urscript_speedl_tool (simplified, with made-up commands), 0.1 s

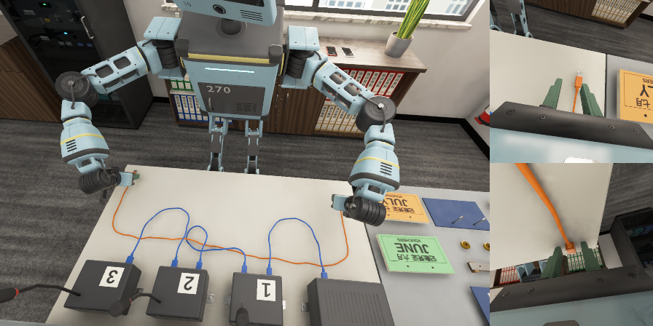R -440 772 560, 8 75 66, -99 0 12, 36. L 380 725 438, 8 76 64, 99 -1 -12, 36. Base. Camera 789, 3 77 64, 100 -3 0

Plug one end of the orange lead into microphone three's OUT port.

right: speedl(in_tool([0.003, 0.002, -0.004, 0.00, 0.00, 0.00]), a=5)
right: rq_move(255)
left: speedl(in_tool([0.000, 0.000, 0.000, 0.00, 0.00, 0.00]), a=5)
left: rq_move(172)
set_base([0.000, 0.000, 0.00])
